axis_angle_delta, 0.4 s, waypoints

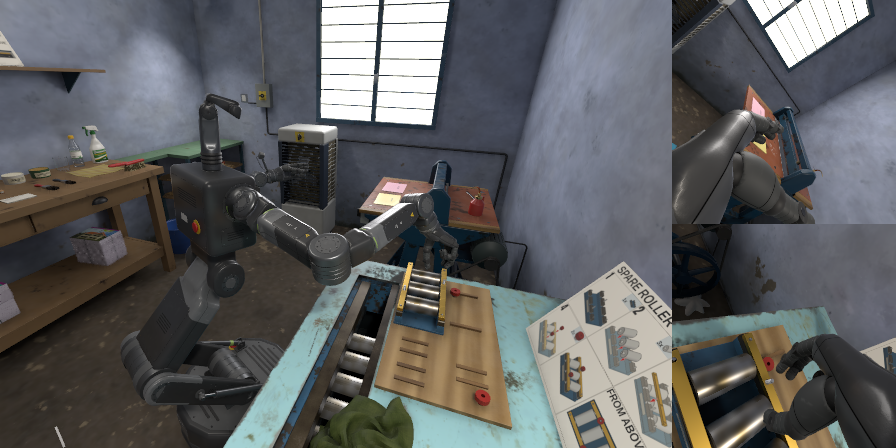R 398 -647 138, -9 -8 -99, 87 -48 -4, 45, tips 15 16 125, 24 76 126, 6 76 125, -10 40 66, -22 40 59. L 521 143 259, 65 -75 10, -76 -65 4, 96, tips 15 12 123, 21 -106 124, 4 -106 125, -13 -107 122, -28 -104 102. Base. Camera -423 -1007 651, 65 64 -42, 71 -71 3

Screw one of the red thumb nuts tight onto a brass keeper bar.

right position: 5.3 -4.4 -0.1; rotation: 0.19 -0.11 0.98 29.0; gripper: 4.0; thumb: 0.0 0.2 0.0; index: 0.0 -0.1 -0.1; middle: 0.0 -0.1 -0.1; ring: 0.0 0.0 0.1; little: 0.0 0.0 0.0
left position: 0.0 0.0 0.0; rotation: 0.57 -0.82 -0.04 0.1
base: 0.0 0.0 0.0
